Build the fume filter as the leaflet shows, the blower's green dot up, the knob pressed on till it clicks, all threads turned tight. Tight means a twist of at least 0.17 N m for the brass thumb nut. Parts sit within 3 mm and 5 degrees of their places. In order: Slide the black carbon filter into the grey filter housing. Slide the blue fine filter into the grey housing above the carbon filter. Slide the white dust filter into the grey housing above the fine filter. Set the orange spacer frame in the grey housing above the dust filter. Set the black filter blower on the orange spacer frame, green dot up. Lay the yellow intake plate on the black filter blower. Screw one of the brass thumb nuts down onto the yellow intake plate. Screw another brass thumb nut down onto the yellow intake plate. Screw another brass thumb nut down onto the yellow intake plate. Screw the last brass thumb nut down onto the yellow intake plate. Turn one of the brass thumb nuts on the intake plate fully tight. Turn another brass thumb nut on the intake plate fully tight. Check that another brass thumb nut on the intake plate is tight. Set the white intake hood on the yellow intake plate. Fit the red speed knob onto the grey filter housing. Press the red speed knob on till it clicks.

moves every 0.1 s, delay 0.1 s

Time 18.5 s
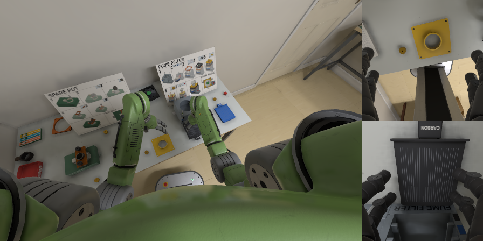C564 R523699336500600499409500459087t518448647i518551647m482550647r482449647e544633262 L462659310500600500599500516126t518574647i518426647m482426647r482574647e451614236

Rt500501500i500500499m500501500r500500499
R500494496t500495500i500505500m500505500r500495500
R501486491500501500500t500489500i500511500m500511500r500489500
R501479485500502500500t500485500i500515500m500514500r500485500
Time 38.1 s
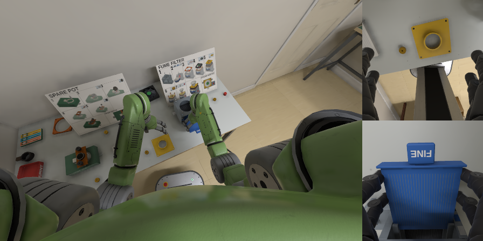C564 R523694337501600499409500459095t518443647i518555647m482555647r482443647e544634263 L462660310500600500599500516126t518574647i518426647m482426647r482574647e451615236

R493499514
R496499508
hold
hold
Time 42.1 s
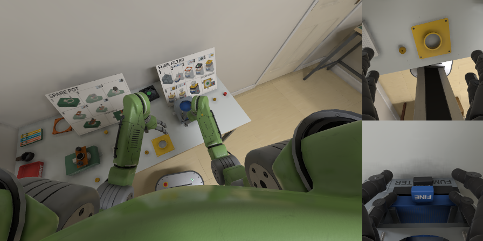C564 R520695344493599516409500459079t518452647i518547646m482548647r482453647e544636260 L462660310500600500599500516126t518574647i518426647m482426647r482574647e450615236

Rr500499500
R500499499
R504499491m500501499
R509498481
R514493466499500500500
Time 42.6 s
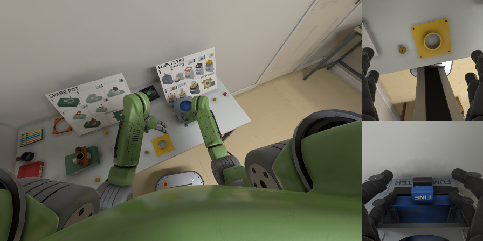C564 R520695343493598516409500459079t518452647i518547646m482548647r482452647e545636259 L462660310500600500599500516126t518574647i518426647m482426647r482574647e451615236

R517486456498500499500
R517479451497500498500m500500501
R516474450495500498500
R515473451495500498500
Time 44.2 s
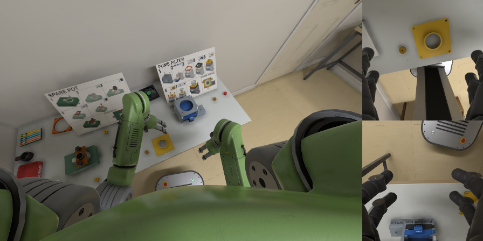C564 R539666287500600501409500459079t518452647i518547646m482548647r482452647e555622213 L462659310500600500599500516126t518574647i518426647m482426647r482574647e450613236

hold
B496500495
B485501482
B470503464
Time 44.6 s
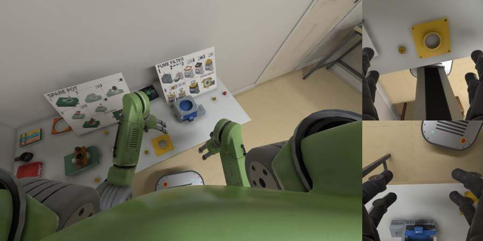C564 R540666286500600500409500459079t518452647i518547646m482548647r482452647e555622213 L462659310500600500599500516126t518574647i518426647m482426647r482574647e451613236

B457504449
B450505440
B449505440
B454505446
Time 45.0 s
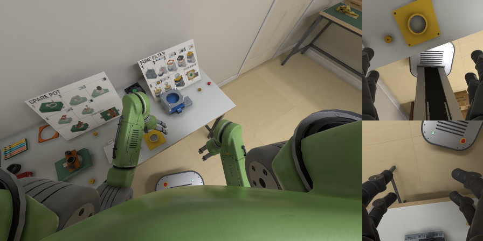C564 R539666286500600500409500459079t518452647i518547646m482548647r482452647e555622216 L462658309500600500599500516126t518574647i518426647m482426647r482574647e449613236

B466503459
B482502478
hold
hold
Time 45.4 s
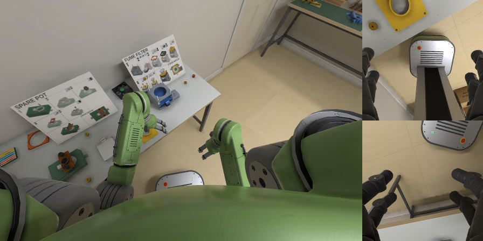C563 R539666289500600501409500459079t518452647i518547646m482548647r482452647e555623218 L462658312500600501599500516126t518574647i518426647m482426647r482574647e450614240

hold
hold
hold
hold
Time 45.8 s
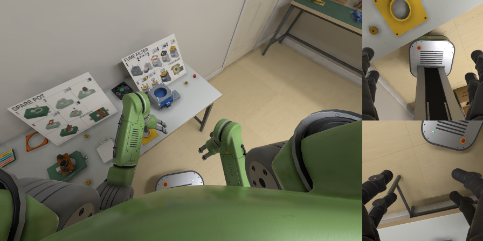C564 R540666286500600500409500459079t518452647i518547646m482548647r482452647e555622212 L462659309500600500599500516126t518574647i518426647m482426647r482574647e451613234

hold
hold
hold
hold
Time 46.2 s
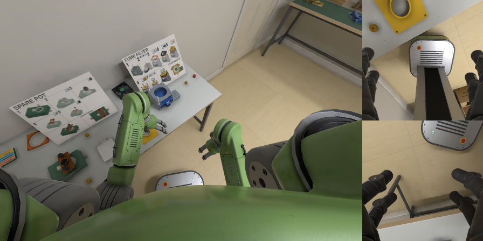C563 R539666287500600501409500459079t518452647i518547646m482548647r482452647e555622214 L462659310500600500599500516126t518574647i518426647m482426647r482574647e450613237

L492503501500498500500t500497500i500504500m500504500r500496500
L482507501500495500500t500495500i500505500m500505500r500495500
L469511502500492500500t500495500i500505500m500505500r500495500
L460515504500489500500t500495502i500508503m500508503r500492503
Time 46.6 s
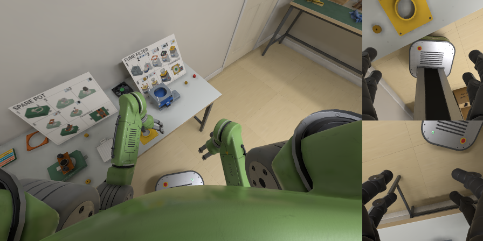C564 R539666287500600500409500459079t518452647i518547646m482548647r482452647e555622213 L457661311500600500598500521123t518570647i518431647m482431647r482570647e450614236

L454518506500488500500t500479504i500531504m500531504r500469504
L452519509500489501500t500498501i500505501m500505501r500495501
L451518510500491501500t500488501i500520501m500520501r500480501
L451517510500491501500t500511497i500483496m500483496r500517496
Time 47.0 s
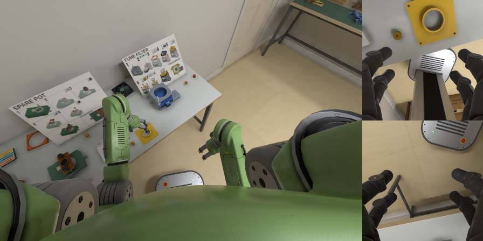C564 R539666287500600500409500459079t518452647i518547646m482548647r482452647e555622214 L438668314501600499593500537096t518559650i518447650m482447650r482553650e450617238

L451517506500492501500t500509497
L451517501500492501500
L450517495501492501500
L451516490501492501500
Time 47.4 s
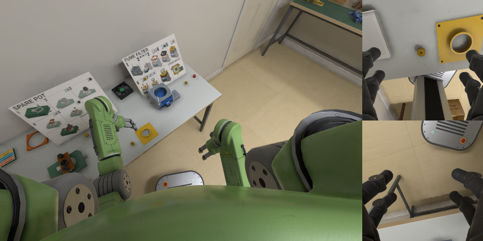C564 R539666287500600500409500459079t518452647i518547646m482548647r482452647e555622213 L417675316501600499588500548118t518567647i518434647m482434647r482566647e446619245

L452516485501492501500
L453515483500492501500
L454517481500493501500
L456518481500493501500
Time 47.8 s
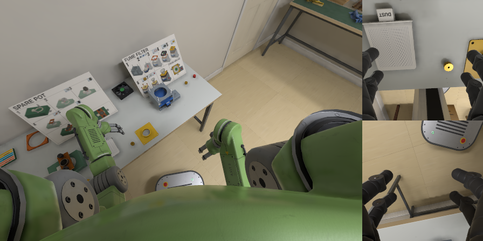C564 R540666287500600500409500459079t518452647i518547646m482548647r482452647e555622214 L397682310501600500582499558119t518568647i518433647m482433647r482567647e441621247

L463522484500494501500
L472524487500496502500
L485523493500498502500
L495518497500499501500
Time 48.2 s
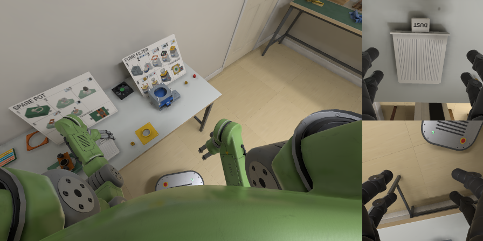C564 R540666287500600500409500459079t518452647i518547646m482548647r482452647e556622213 L383692304501600500577500564119t518568647i518433647m482433647r482567647e436624248

L501510500
hold
L501499500
hold
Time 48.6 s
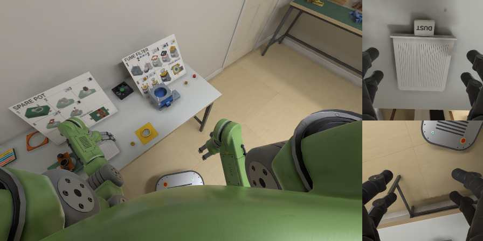C564 R540666287500600500409500459079t518452647i518547646m482548647r482452647e555622213 L382696304500600500577500564119t518568647i518433647m482433647r482567647e435625249

hold
hold
hold
L501499499
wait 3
L501506500
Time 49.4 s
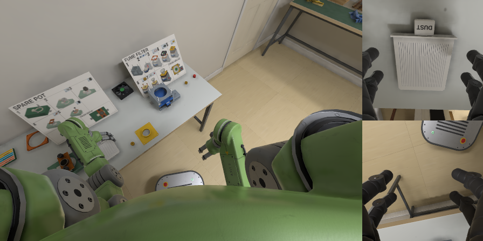C564 R540666287500600500409500459079t518452647i518547646m482548647r482452647e555622214 L383696304500600500577500564119t518568647i518433647m482433647r482567647e436625249

L501514500501501500500
L500519500
L500519500
L501518500
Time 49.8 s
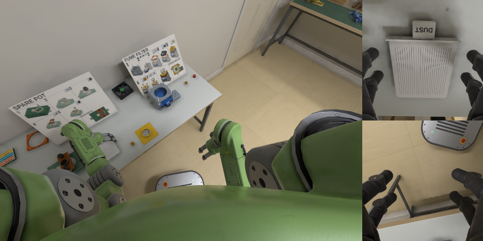C564 R540666287500600500409500459079t518452647i518547646m482548647r482452647e555622213 L382702304500600500577500563119t518568647i518433647m482433647r482567647e435626249

L501514500
L501508499
hold
hold
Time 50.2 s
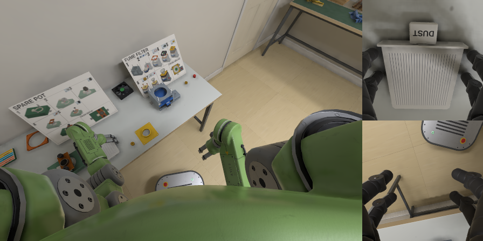C564 R540666287500600500409500459079t518452647i518547646m482548647r482452647e556622213 L383707304500600500577500563119t518568647i518433647m482433647r482567647e435628249

hold
Lt500493500i500505500m500505500r500494500
L500499500t500487500i500511500m500511500r500489500
Lt500488500i500512500m500512500r500488500
Lt500493500i500504500m500504500r500496500
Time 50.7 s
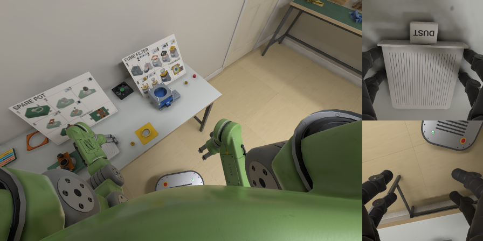C564 R540666287500600500409500459079t518452647i518547646m482548647r482452647e555622214 L383707304500600501577500563107t518561647i518438647m482438647r482562647e435628249

Lt500504500
Lt500493502i500521501m500521501r500480501
Lt500477502i500543497m500543497r500458497
Lt500464498i500556489m500556489r500443489
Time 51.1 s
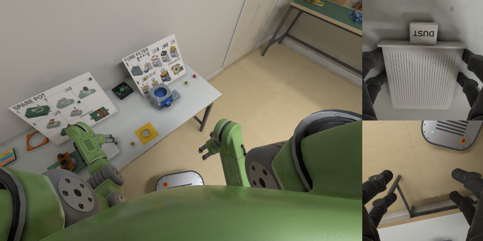C564 R540666287500600500409500459079t518452647i518547646m482548647r482452647e555622213 L383707304500600501577500563099t518558647i518443647m482443647r482558647e435628249

L501496499i500553489m500554489r500442488
L501489499
L500481500
L500476500i500553489
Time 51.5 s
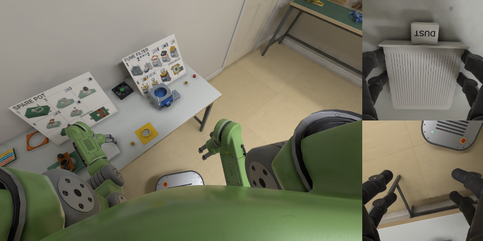C564 R540666287500600500409500459079t518452647i518547646m482548647r482452647e556622213 L383705304500600501577500563096t518557648i518445647m482445647r482557647e435628249

L500475500
L501480499
L501487499
hold
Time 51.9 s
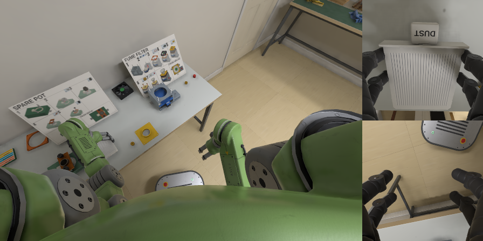C564 R540666287500600500409500459079t518452647i518547646m482548647r482452647e555622214 L383696304500600501577500563096t518557648i518445647m482445647r482557647e436625248

hold
hold
hold
L509499504500493500500
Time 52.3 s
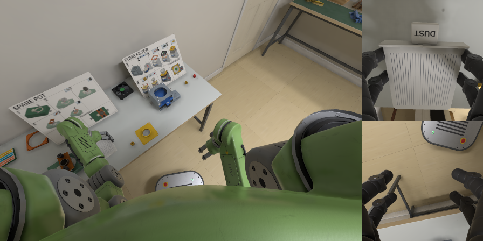C564 R540666287500600500409500459079t518452647i518547646m482548647r482452647e555622213 L383694304500600501577500563096t518557648i518445647m482445647r482557647e436625248

L519498510500485500500
L531496516499475500500
L540495521500467500500
L547495524500462500500
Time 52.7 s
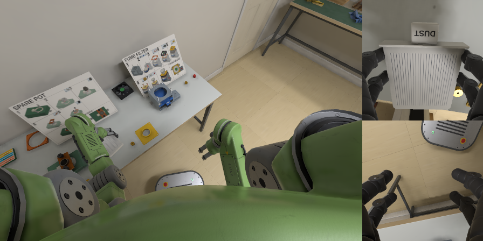C564 R540666287500600500409500459079t518452647i518547646m482548647r482452647e556622214 L392693309500600500558500582096t518557648i518445647m482445647r482557647e438626248

L549495525500461500500
L549495525500460500500
L549495524500459499500
L550495522500459499500
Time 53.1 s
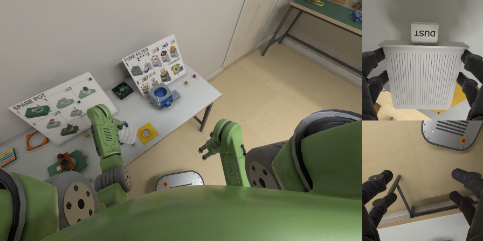C564 R539666287500600500409500459079t518452647i518547646m482548647r482452647e555622213 L412691319499600499505501600096t518557648i518445647m482445647r482557647e443628249

L550494522501459499500
L551494520501459500500
L551495519501459499500
L552494518501459499500
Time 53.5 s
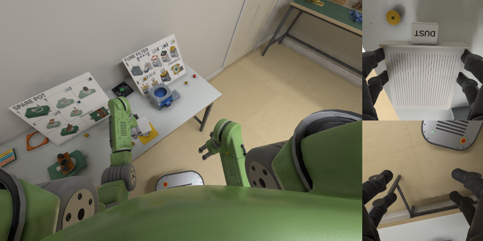C564 R540666287500600500409500459079t518452647i518547646m482548647r482452647e555622213 L433689328499600500448500586096t518557648i518445647m482445647r482557647e446629252

L552494517500459499500
L551494517500459499500
L551495518500459499500
L551495520500460500500
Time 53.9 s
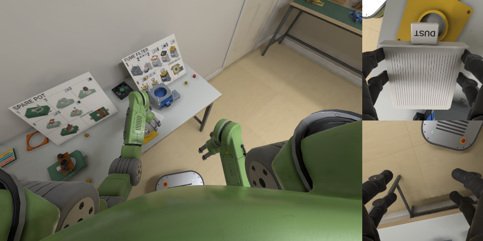C564 R539666287500600500409500459079t518452647i518547646m482548647r482452647e555622213 L455687336499600499409500542096t518557648i518445647m482445647r482557647e451630258

L551494521500460500500
L550494521500461499500
L549495522500462499500
L548496524500462500500
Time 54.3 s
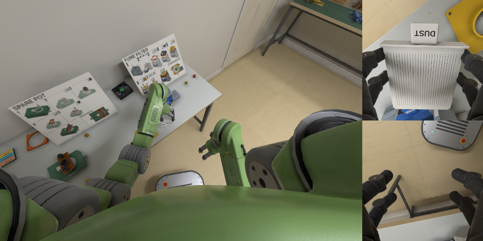C564 R539666286500600500409500459079t518452647i518547646m482548647r482452647e555622213 L476685344499600498401499486096t518557648i518445647m482445647r482557647e458628269

L545496525500464500500
L533499525501470499500
L519502524501478499500
L504504520501488499500
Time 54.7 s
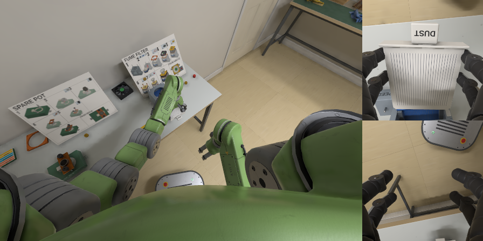C564 R539666286500600500409500459079t518452647i518547646m482548647r482452647e555622213 L493685355500600498418498443096t518557648i518445647m482445647r482557647e467621282

L494504515501495499500
L492503507
hold
hold
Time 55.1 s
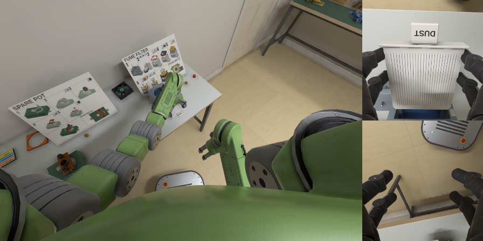C564 R539666286500600500409500459079t518452647i518547646m482548647r482452647e555622213 L493687360500600498423499437096t518557648i518445647m482445647r482557647e468617288

L499499499
hold
hold
hold
L498499499
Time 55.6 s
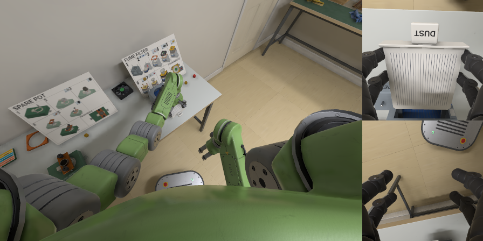C564 R539666286500600500409500459079t518452647i518547646m482548647r482452647e555622213 L492687360500600498422499437096t518557648i518445647m482445647r482557647e468617288

hold
hold
hold
L496500503
L492499508
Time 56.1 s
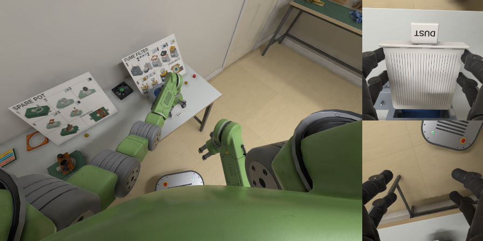C564 R539666286500600500409500459079t518452647i518547646m482548647r482452647e555622213 L492687360500600498422499437096t518557648i518445647m482445647r482557647e468617288

L490499510
L491499509
L491500509
L490499512
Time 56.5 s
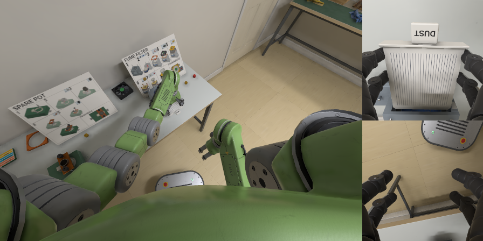C564 R539666286500600500409500459079t518452647i518547646m482548647r482452647e555622213 L488687365500600498422499437096t518557648i518445647m482445647r482557647e467614292

L488499513
L487498515
L486499514
L488499512
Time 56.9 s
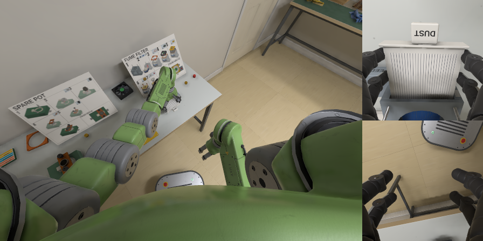C564 R539666286500600500409500459079t518452647i518547646m482548647r482452647e555622213 L483687371500600498422499437096t518557648i518445647m482445647r482557647e466609298

L493499507
hold
hold
L500499498
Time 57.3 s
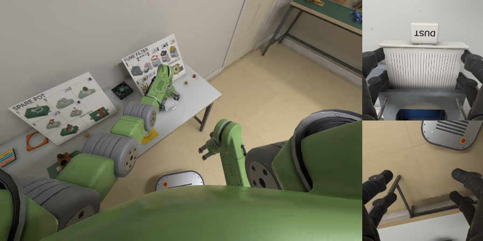C564 R539666286500600500409500459079t518452647i518547646m482548647r482452647e555622213 L481687374500600498422499437096t518557648i518445647m482445647r482557647e465604302

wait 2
Lt500483501i500528499m500528499r500469499
Lt500499500i500500501m500500501r500500501
Lt500501500i500499500m500499500r500501500
Lt500501500i500499500m500499500r500501500
Lt500502500i500499500m500499500r500501500
